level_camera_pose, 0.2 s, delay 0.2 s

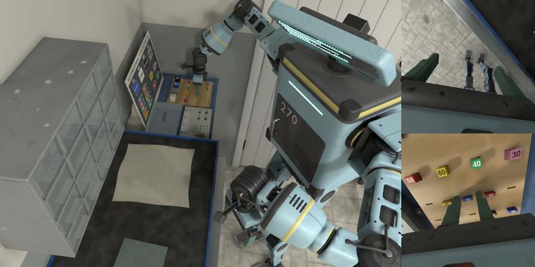R 37 1081 1331, 1 100 0, 11 0 99, 31. L 149 847 434, 0 100 0, -41 0 91, 110. Base. Camera 1098, 3 73 68, 100 -5 0
R509770583501600500511500599031 L537712359500600500459500591110 B500500500

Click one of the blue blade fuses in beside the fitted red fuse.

R510770583501600500511500599000
